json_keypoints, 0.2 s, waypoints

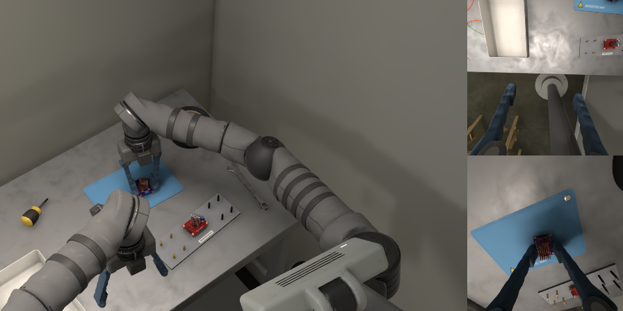R 663 -277 22, -14 7 -99, -47 -88 0, 36. L 415 26 231, 0 0 -100, -35 -94 0, 124. Camera -104 492 1542, 34 -52 -79, -79 -61 6
{"right": {"points": [679.4, -285.3, 140.5, 676.1, -252.0, 21.9, 650.0, -301.1, 21.9]}, "left": {"points": [415.2, 26.5, 351.1, 389.7, -40.9, 231.2, 440.7, 93.7, 231.1]}}

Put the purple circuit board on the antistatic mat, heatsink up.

{"right": {"points": [679.3, -285.1, 137.8, 674.5, -254.5, 19.2, 651.3, -298.4, 19.2]}, "left": {"points": [415.2, 26.5, 351.1, 389.7, -41.0, 231.2, 440.7, 93.7, 231.0]}}
